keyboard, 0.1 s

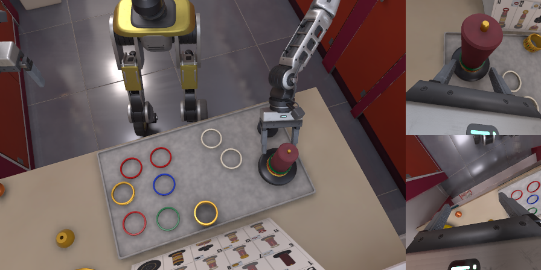R -452 647 417, 0 100 0, 100 0 4, 110. L 232 845 321, 4 71 -71, -100 0 -6, 76. Base. Camera 1738, 1 92 39, 100 -1 0

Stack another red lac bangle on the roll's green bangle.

L> a15 r2 w6
